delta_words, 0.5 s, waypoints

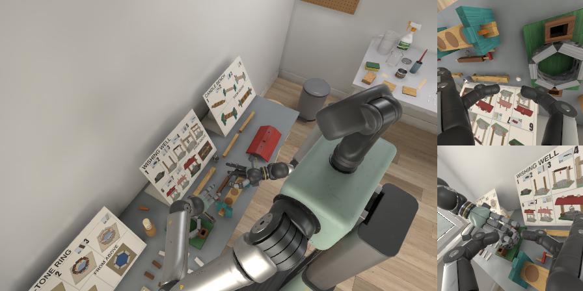R 59 1073 593, -98 13 -15, -7 47 88, 33, tips 0 -26 129, 23 102 129, 0 25 131, -23 103 129. L -67 1164 509, 4 91 41, -71 32 -62, 32, tips 0 26 129, 23 -100 131, 0 -24 131, -23 -103 129. Base. Camera 1295, 1 81 59, 100 -1 0

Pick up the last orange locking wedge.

R near 1 open 1t500500500i500500500m500500500r500500500 L left 56 up 12 away 2 tipaway 2 ccw 40 tipright 10 open 1t500500500i500497497m500500500r500501501 B500500500
